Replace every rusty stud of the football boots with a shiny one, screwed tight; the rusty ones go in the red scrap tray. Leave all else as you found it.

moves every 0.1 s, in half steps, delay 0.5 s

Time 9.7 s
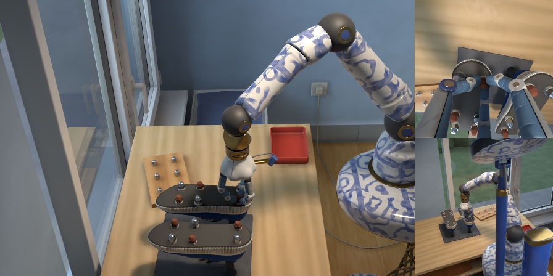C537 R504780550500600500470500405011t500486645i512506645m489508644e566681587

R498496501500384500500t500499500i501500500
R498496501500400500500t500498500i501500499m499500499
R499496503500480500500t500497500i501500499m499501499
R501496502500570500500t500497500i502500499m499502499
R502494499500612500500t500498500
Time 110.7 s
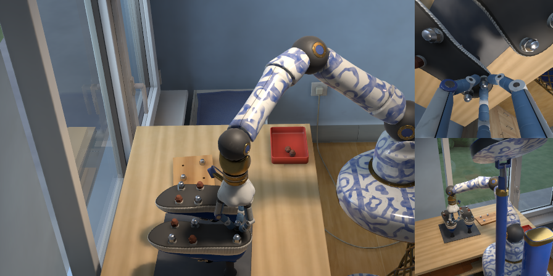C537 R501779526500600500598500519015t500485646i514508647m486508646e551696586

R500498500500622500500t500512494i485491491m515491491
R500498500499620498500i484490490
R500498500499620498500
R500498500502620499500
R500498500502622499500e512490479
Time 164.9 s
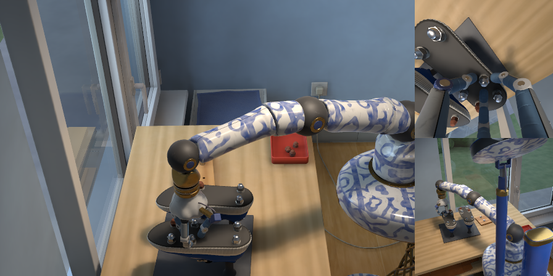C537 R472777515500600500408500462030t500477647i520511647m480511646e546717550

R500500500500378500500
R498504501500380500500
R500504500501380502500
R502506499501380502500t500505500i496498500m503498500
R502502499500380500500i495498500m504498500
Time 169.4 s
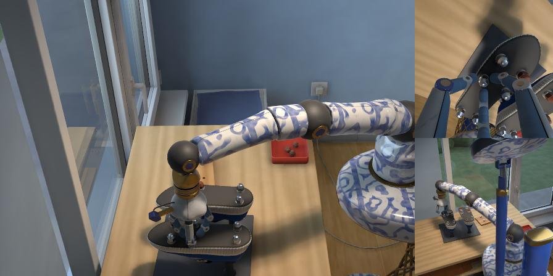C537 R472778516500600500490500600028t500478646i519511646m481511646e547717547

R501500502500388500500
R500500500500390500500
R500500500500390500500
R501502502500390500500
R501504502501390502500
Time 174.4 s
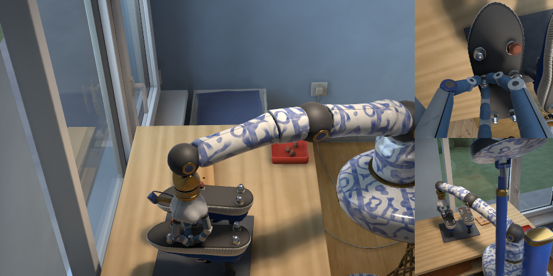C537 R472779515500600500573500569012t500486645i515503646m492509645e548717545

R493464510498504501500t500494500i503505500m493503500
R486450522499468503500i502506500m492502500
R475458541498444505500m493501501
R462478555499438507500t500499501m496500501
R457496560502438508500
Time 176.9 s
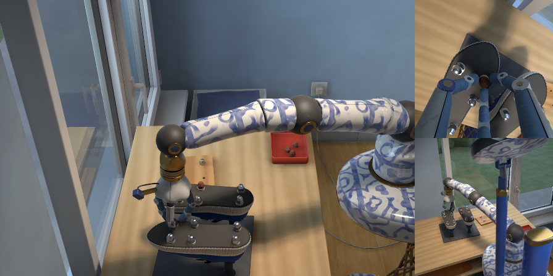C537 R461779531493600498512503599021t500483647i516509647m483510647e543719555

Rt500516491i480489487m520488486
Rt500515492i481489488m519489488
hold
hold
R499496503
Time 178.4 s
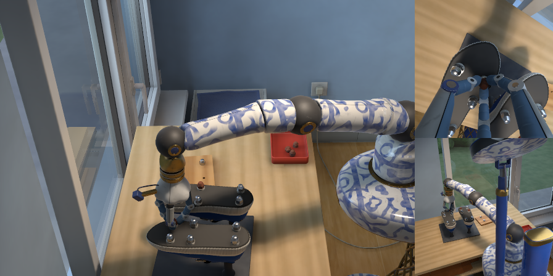C537 R460780531493600498505503600011t500486646i512507646m488506646e543719555

R500498504508384503500t500511495i487489492m516495492
R500496504508382503500t500499500i498501500m500500501
R500496504508382503500t500501500i498500500m501500500
R499498503508382503500
R501498502508382503500t500502499m502500499
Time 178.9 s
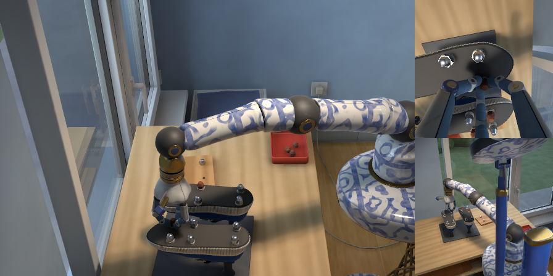C537 R460780531494600498418496557011t500487646i511509646m485501645e542719556

R501498502508382503500
R501498502508384503500t500503499i496498498
R498498501508384503500m503500499
R500498500508384503500t500504498i496497497
R500498500508384503500i495496497m504499499
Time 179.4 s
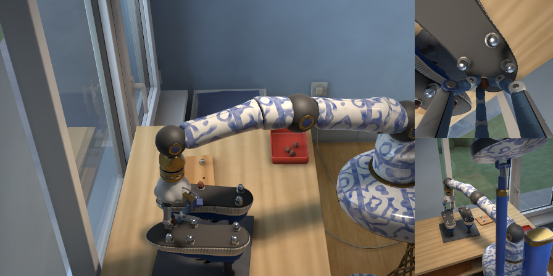C537 R460779531494600498407493463015t500485647i512511647m484501647e542719558

R500498500506384504500t500505498m504499498
R500498500506384504500t500505498i495496497
R500498500509384505500t500499498i501499497m499503498
R500498500509384505500t500494499i506499498m496508499
R502498499508384503500t500492498i508499498m495509499
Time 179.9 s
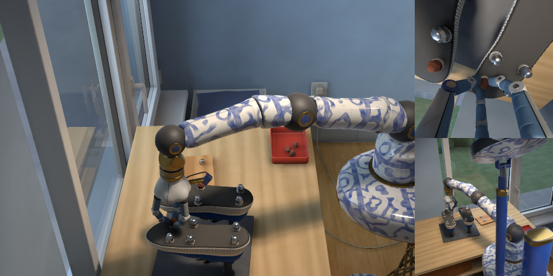C537 R460779531494600498489497401015t500485647i511511647m484501646e541720559

R501498502508384503500t500493500i509499500m497509501
R500498500505436502500i506501502m499504502
R500494500497528499500t500499501i503501502m500502501
R502492499492596497500t500500501
R500490500492618497500
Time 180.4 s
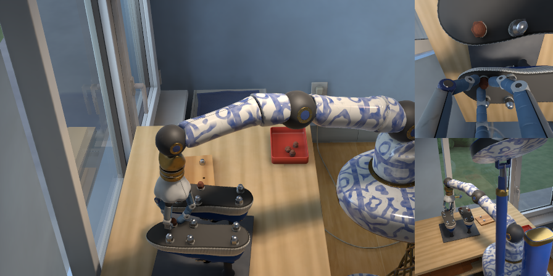C537 R460779531493600498582504443020t500482646i513511644m482506645e541719561

R500492500492622497500
R500498500492620497500
R500498500492620497500
R500498500491620495500
R502500499491622495500
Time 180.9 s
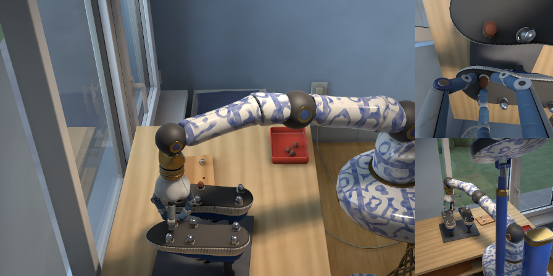C537 R460778531493600497579504439030t500477646i520511646m480512646e540719561

R503502501492620497500
R500500500492620497500
R500498500492620497500
R500500500492622497500
R501500502490622498500
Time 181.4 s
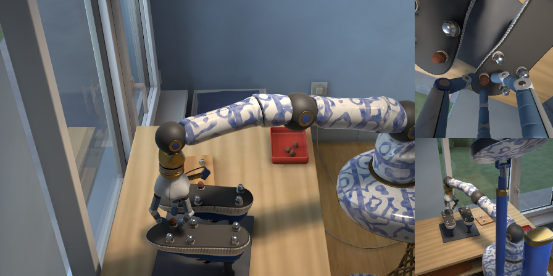C537 R460777531494600498469496405030t500477646i520511646m480512646e541720559

R500500500490620498500
R500498500491620495500
R500498500491620495500
R500500500492622497500
R500500500492622497500
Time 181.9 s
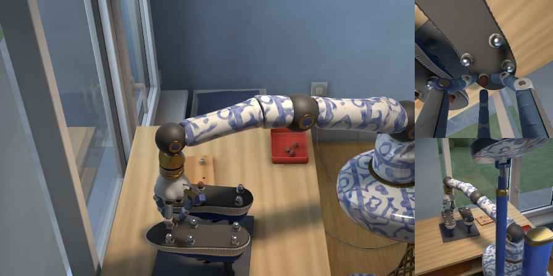C537 R460777531493600498403493475030t500477646i520511646m480512646e542719558

R500502500492620497500
R500504500492620497500
R500506500492620497500
R500508500492622497500t500505500i496498500m504498500
R500506500492620497500i492496500m508496500
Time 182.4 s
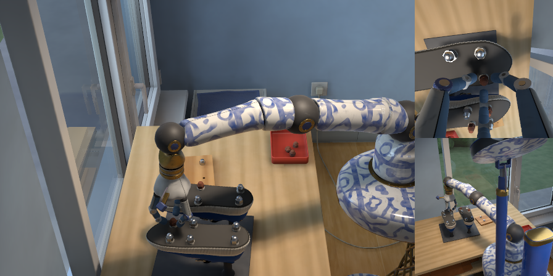C537 R460777531494600498436498577030t500477646i520511646m480512646e542720556

R502502499495594498500t500505500i497498500m504498500
R500500500497546499500t500505500i496498500m504498500
R500500500t500502499i498499499m502499499
Rt500508496i488493494m512493494
Rt500515491i479488487m520488487
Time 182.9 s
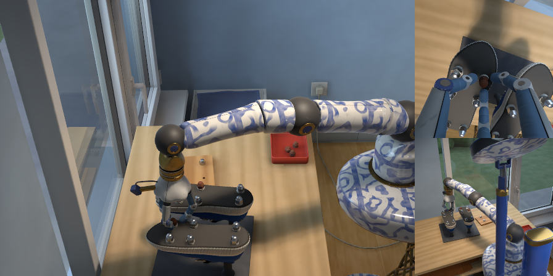C537 R460779531494600498541505591026t500479646i519510646m481511646e542720555

R500498500501474502500t500511495i486492492m513492493
R500498500505426502500t500511495i486492492m513493493
R500498500508392503500t500510496i488492493m512494494
R500498500508380503500m512494493
R500498500508378503500t500511495i486491492m514493492
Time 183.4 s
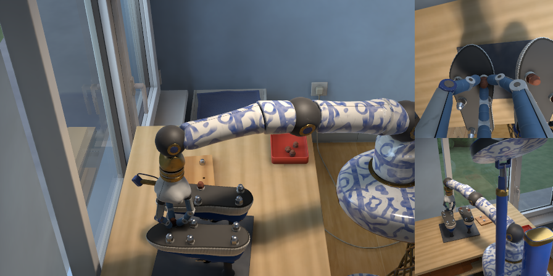C537 R460779531494600498567506574012t500485645i513507645m489507645e542720554

R500498500508378503500t500512494i485490490m515492491
R500498500506380504500i484489490
R500498500508378503500m515491491
R502498499509378505500t500511494i485489490
R502498499508380503500
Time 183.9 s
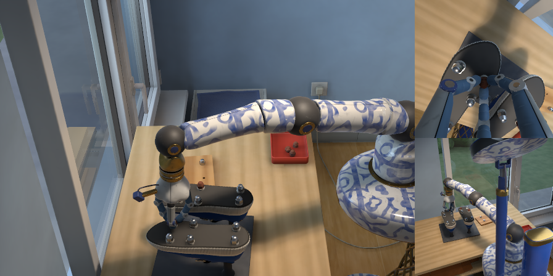C537 R460779531494600498494502600012t500485645i513508646m488507645e542720555

R503498501508380503500
R501498502508380503500
R503498501508380503500
R501498502508378503500
R503498501508378503500t500510495i486489490m516492490
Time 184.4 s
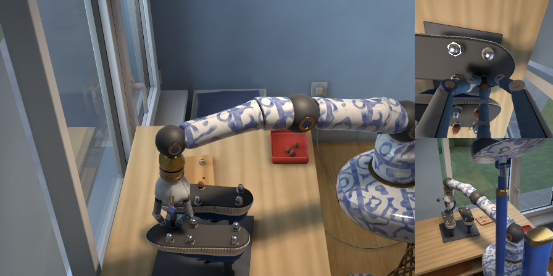C537 R460779531493600498408494538012t500486645i512508646m488507645e542719557

R503498501508380503500
R503498501509378505500
R503498501509380505500
R501498502508380503500
R501498502508380503500t500509496i488488492m517492490
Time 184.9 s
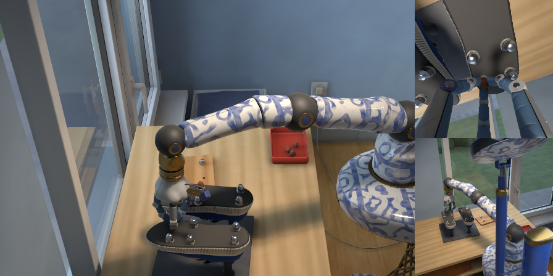C537 R460779531494600497433494426012t500486645i512508645m488507646e541719559

R501498502509378505500t500505498i494494496m509496495
R501498502509378505500t500501500i499500500m500500501
R501498502508378503500t500500499i501501500m499501500
R501498502508378503500t500499499i501501500m499501500
R501498502505432502500t500498499i502500500m499502499
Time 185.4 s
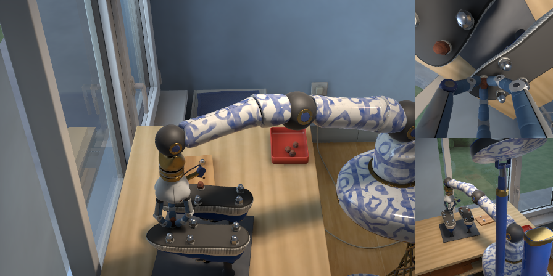C537 R460779531494600497527499404012t500486645i511508645m487507646e541719560

R500494500500528500500t500498500i503501500m499502499
R500490500495596498500t500497500i504502500m498503499
R500490500492618497500t500498500
R500492500492620497500t500497501i503501501m497502501
R502496499492620497500t500497501i503501501
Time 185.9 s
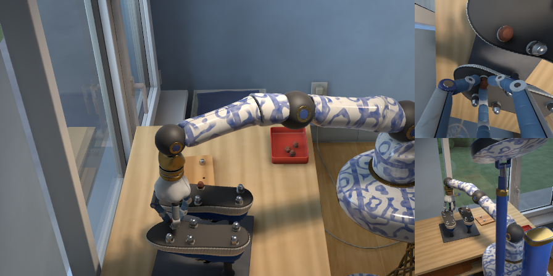C537 R460779531494600497597505478017t500483645i513509645m484508647e540720562

R502498499492622497500
R500500500492620497500i502500500
R500502500492620497500t500499500i502500500
R500500500490620498500
R500498500490620498500m499500500
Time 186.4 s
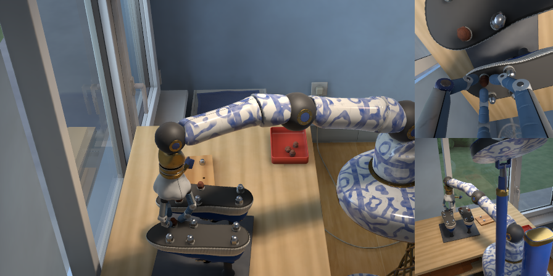C537 R460777531493600498534500406026t500479646i517511646m481511646e541720560

R501500502491620495500
R500500500491622495500
R500500500492620497500
R500498500492620497500
R500500500492620497500
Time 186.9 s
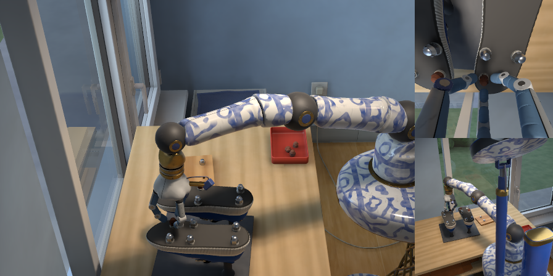C537 R460777531493600498439494421029t500478646i520511646m481511647e541719559

R500500500492620497500
R502498499492620497500
R500498500490622498500
R500502500492620497500
R500504500492620497500
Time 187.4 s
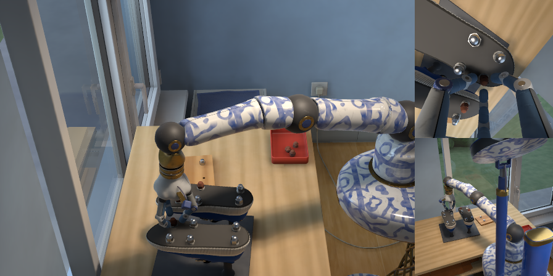C537 R460777531494600498405495531029t500478646i520511646m480511647e541720557

R500510500492622497500
R500508500492620497500t500504500i497498500m504498500
R500504500492618497500
R500502500493594499500i497498500m504498500
R502500499497548499500t500504501i496498501m505498500
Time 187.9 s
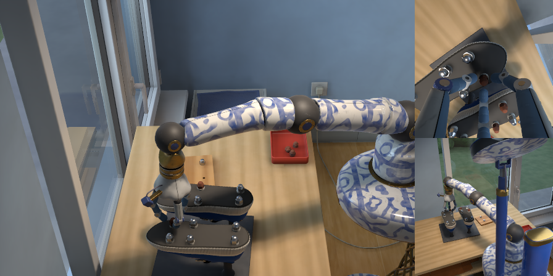C537 R461777531494600498475501597029t500478646i520511646m480511647e542720556

Rm504498500
Rt500504500i496498500
R499500503t500503498i496498498m503498498
Rt500506496i492495495m508495495
Rt500509495i489493493m511494493
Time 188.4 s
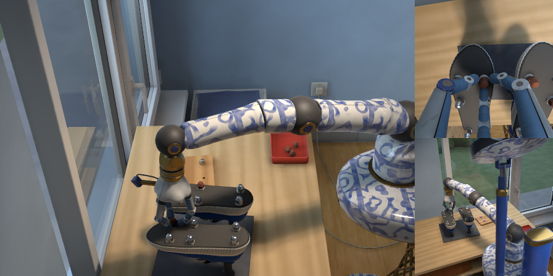C537 R461779531493600498567506574021t500482646i517509646m484509647e543719555

hold
R500498500500492500500
R500498500503450501500i491494495m510495495
R501498502506406504500
R501496502508384503500t500509496i490493494m511494494
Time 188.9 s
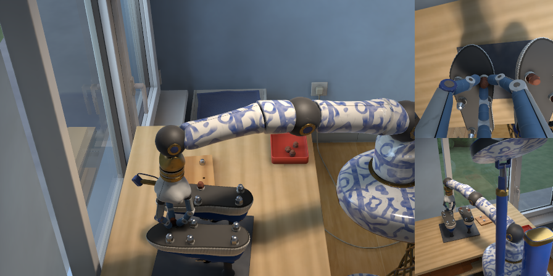C537 R460779531494600498567506574014t500484646i513508646m487507646e542720555

R500498500508380503500t500510495i488492493m513493493
R500498500508380503500t500512495i486491492m514492492
R500496500508380503500t500512494i485491491m515491491
R500498500508378503500
R500498500506378504500
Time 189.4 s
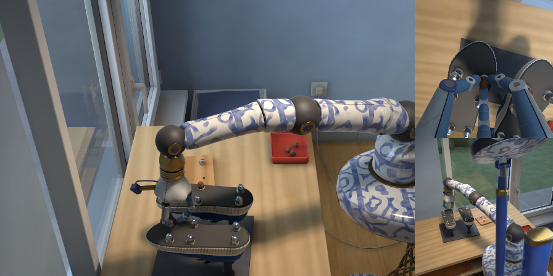C537 R460779531494600498516503599014t500484646i514508646m488507645e542719555

R500496500506380504500
R500496500508380503500
R500498500509380505500
R502498499509380505500
R502498499508380503500
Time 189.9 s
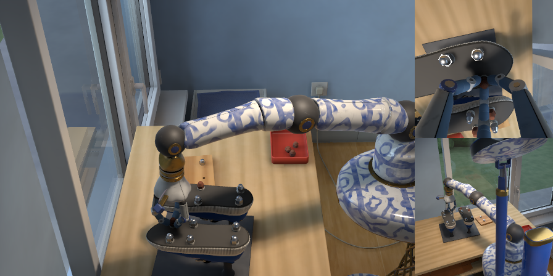C537 R460779531494600498425497567013t500486645i513508646m488507645e542720557

R500498500508380503500
R503498501508378503500
R503498501508380503500
R503498501508380503500
R503498501509378505500
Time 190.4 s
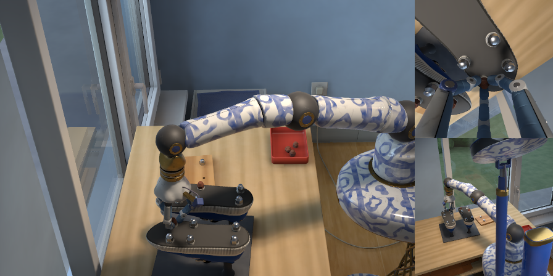C537 R460779531493600498412493452013t500486645i513508646m488507646e541719559

R503498501509380505500
R503498501508380503500t500508497i490492494m513493493
R503498501510380502500t500503499i497497498m505498498
R501498502509378505500t500500499i501501500m500501500
R501498502508378503500t500499499m499501500
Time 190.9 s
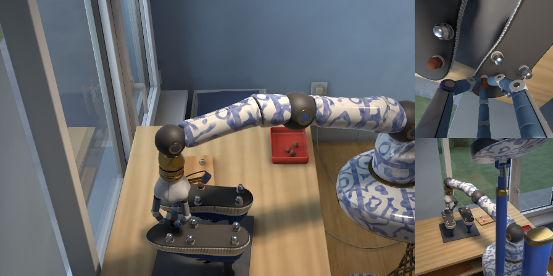C537 R460779531494600497494497400013t500486645i512508645m487507646e541719560

R501498502508396503500t500499499i502501500m499501499
R501496502503478501500t500498500i502501500m499501499
R503492501495566498500t500496500i505502500m496503499
R500490500492610497500t500495501i505502501m496504500
R500490500492618497500
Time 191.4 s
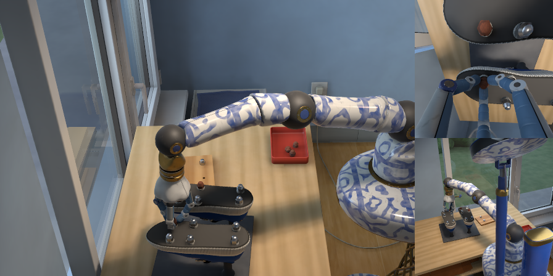C537 R460779531493600498587505451016t500484646i513509646m486508647e540720561

R500494500492618497500m498502501
R501498502492620497500
R500500500491620495500
R502500499491618495500t500499500i501500500
R502500499492618497500
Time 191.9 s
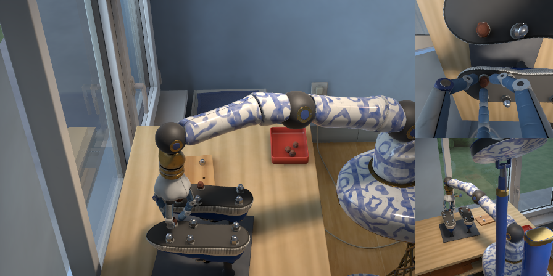C537 R460777531493600498565503424027t500478646i518511646m481511646e541719561

R500500500492620497500
R500500500492620497500
R500500500492620497500
R500498500492618497500
R501498502492618497500
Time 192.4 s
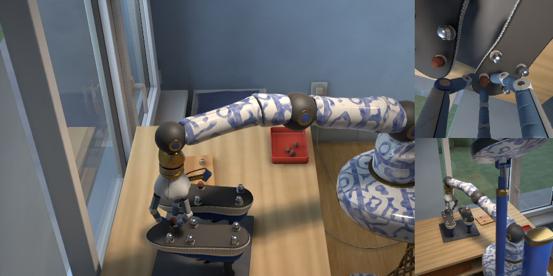C537 R460777531493600498461495408030t500477646i520511646m480512647e541719559

R500500500491620495500
R500500500490618498500
R500502500490620498500
R500502500492618497500
R500506500492618497500
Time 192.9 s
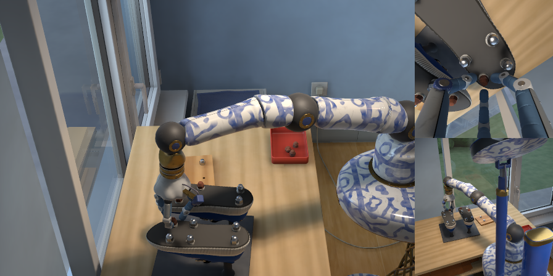C537 R460777531493600498400493494030t500477646i520511646m480512647e542719558

R500510500492620497500t500502500i498499500m502498500
R502506499492618497500t500504500i496498500m504497500
R500504500492602497500m504497500
R500502500498522501500t500504500i496498500m505497500
R501498502505434502500t500504500i496498500m505497500
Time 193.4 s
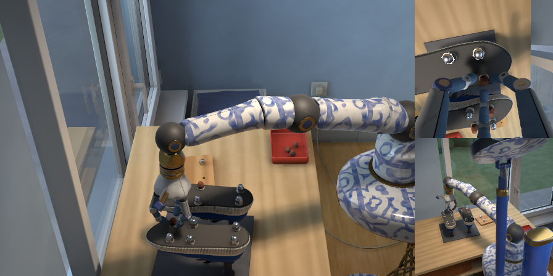C537 R460778531494600498449499586030t500477646i520511646m480512647e542719557

R500498500508388503500t500504500i496498500
R498500501508382503500t500501500i498499499m502499499
R500500500508380503500t500505497i493495495m508496495
R500500500508382503500t500510495i487491492m515493491
R500500500508382503500t500512494i484489490m517491490
